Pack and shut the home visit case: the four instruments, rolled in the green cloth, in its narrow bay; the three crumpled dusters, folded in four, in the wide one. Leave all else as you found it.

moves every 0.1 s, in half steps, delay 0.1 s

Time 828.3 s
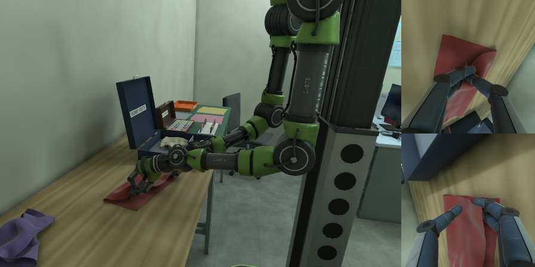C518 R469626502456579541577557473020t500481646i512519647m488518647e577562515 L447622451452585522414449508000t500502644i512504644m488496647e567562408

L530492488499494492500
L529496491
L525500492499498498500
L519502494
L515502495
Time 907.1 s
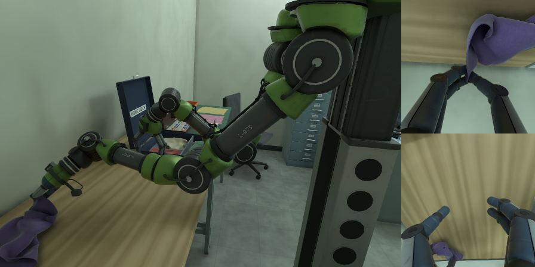C518 R453597477493600498596506473069t500457645i512543646m488544647e545591485 L379613421431572511481497402000t500504646i512497648m488497646e502575402

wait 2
L502496499
R502500499 L502492499
Re504490501 L502486499e498486501
Re509484501 L502480499e498478501
Re513476502 L502472499e498468501
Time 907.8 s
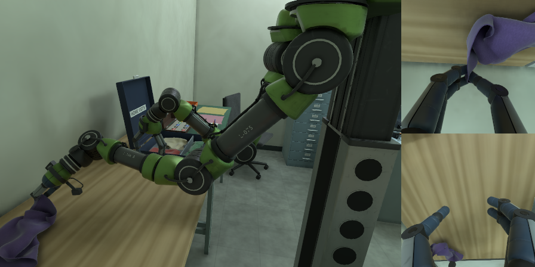C518 R453597477493600498596506473069t500457645i512543646m488544647e546590485 L380612421431572511480496402000t500504646i512497647m488497646e503574402

Re516472503 L502466499e498464501
Re518466503 L502458499e496458501
R502500499e520462504 L502454499e496452501
Re522456503 L503448501e496448501
Re522454503 L503446501e498444501
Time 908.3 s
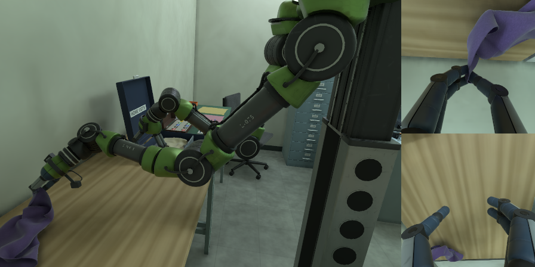C518 R453597477493600498596506473069t500457645i512543646m488544647e549585486 L379605421431572511480496402000t500504646i512497647m488497646e503568402

Re520452504 L503442501e498442501
Re520450504 L502442499e498442501
Re520450504 L502440499e498442501
Re518450503 L502440499e498442501
Re516450503 L502442499e498442501
